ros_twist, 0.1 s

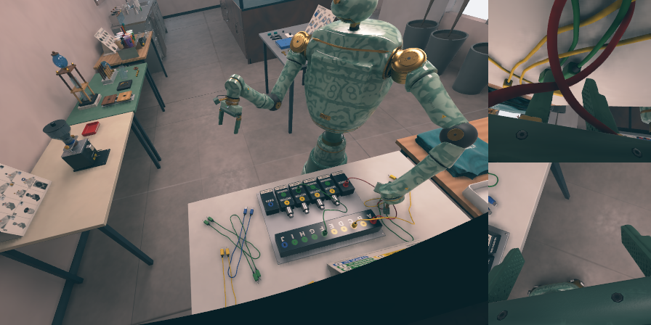R 541 -309 309, 42 0 -91, 0 -100 0, 110. L 186 403 27, -67 -12 -73, 17 -98 1, 31. Base. Camera 1033 443 985, -40 -55 -73, -71 69 -13

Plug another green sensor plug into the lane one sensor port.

right_twist: {linear: {x: 0.000, y: 0.000, z: 0.000}, angular: {x: 0.00, y: 0.00, z: 0.00}}
right_gripper: {position: 0.110}
left_twist: {linear: {x: -0.014, y: 0.001, z: -0.020}, angular: {x: 0.00, y: 0.00, z: 0.00}}
left_gripper: {position: 0.031}
cmd_vel: {linear: {x: 0.000, y: 0.000}, angular: {z: 0.00}}
